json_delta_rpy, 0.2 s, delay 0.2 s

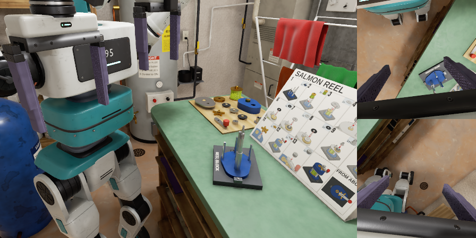R 297 -226 290, 0 0 -100, 0 -100 0, 128. L 301 47 336, 0 0 -100, 0 100 0, 128. Base. Camera 670 -462 476, -46 76 -45, 85 52 1

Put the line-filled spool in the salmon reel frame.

{"left": {"position": {"x": 17.1, "y": 12.9, "z": 3.3}, "rotation": {"roll": -1.7, "pitch": -1.0, "yaw": 4.2}}}
